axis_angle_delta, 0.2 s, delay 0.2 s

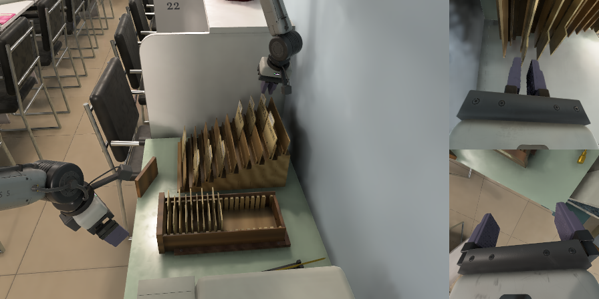R 275 11 197, 2 39 -92, 100 -5 0, 94. L 166 665 243, -35 6 -94, -61 -77 18, 14. Base. Camera 800 -163 780, -56 56 -61, 70 71 1

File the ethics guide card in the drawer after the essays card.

right position: 0.0 0.0 0.0
left position: -0.1 0.1 -0.4; rotation: 0.75 0.42 -0.51 0.2
base: 0.0 0.0 0.0
